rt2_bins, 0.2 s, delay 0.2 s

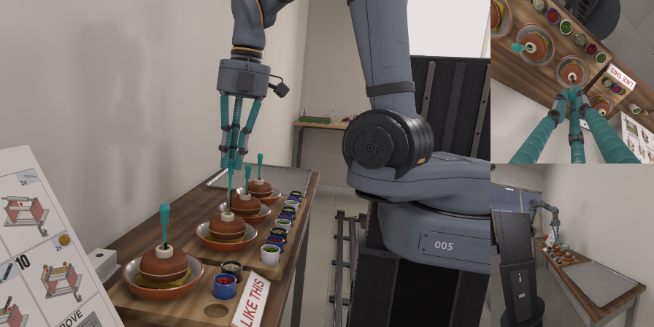R 38 -405 195, 6 -8 -99, 17 98 -7, 16. Base. Camera 738 -190 359, -94 -25 -22, -27 96 5

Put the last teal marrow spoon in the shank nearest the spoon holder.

0 128 127 110 128 129 128 225 128 128 128
